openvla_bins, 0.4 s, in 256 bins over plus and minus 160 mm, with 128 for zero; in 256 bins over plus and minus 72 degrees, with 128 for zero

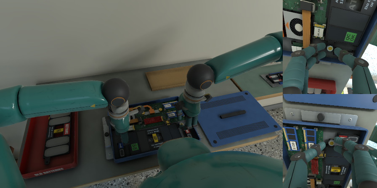R 157 105 633, -3 66 75, 37 71 -60, 19, tips 0 -19 145, 12 18 147, -12 17 147. L -69 149 591, -2 66 75, 37 71 -60, 19, tips 0 19 146, 12 -18 147, -12 -17 146. Base. Camera 592, 2 -65 -76

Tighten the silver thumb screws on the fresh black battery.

127 129 127 130 72 64 40 128 128 128 128 128 128 128 128 128 129 127 129 130 72 63 38 128 128 128 128 128 128 128 128 128 128 128 128
